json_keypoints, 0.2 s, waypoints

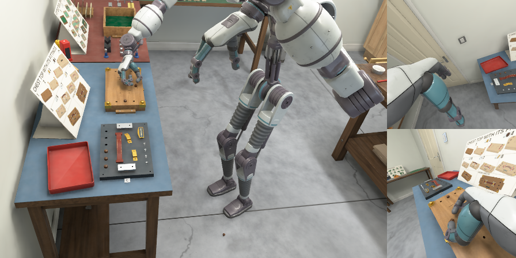R 547 -374 856, -23 67 -71, 93 35 3, 12, tips 24 35 133, 26 82 135, 8 54 93. L 646 427 1415, 0 0 -100, -100 0 0, 119, tips 21 14 152, 30 -130 154, 6 -130 154. Base. Camera 1181 1108 1906, -45 -63 -64, -86 51 10
{"right": {"points": [574.6, -453.8, 940.4, 531.7, -379.3, 855.1, 562.0, -367.9, 856.0], "thumb": [23.9, 35.1, 133.3], "index": [25.9, 81.6, 135.1], "middle": [8.4, 54.1, 92.9]}, "left": {"points": [646.3, 427.4, 1534.8, 576.4, 427.4, 1415.0, 715.4, 427.2, 1414.6], "thumb": [21.4, 13.5, 151.9], "index": [29.9, -129.6, 153.6], "middle": [5.8, -130.1, 154.5]}, "base": [0.0, 0.0, 0.000]}

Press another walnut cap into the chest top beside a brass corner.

{"right": {"points": [574.5, -453.8, 932.5, 531.8, -379.3, 847.1, 562.0, -367.9, 848.0], "thumb": [24.0, 34.6, 133.3], "middle": [8.4, 54.1, 93.0]}, "left": {"points": [646.1, 427.7, 1535.3, 576.2, 427.6, 1415.5, 715.2, 427.5, 1415.1]}, "base": [0.1, 0.1, 0.000]}
